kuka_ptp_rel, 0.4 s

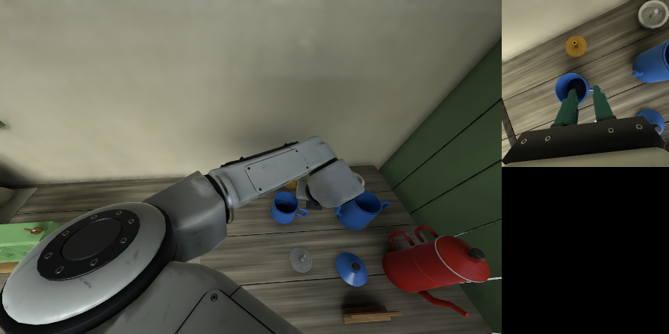R joints -57 84 108 120 -55 -62 127, 758 -38 184, 40 -13 -91, -34 -94 -1, 30. Torso joints 557. Base. Head -10 50. Camera 518 182 653, 63 -11 -77, -17 -98 0

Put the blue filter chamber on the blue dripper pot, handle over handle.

PTP_REL {A1 -3.04, A2 0.49, A3 6.07, A4 -13.76, A5 -8.88, A6 14.68, A7 21.85}
SET_torso({t1 1.3})
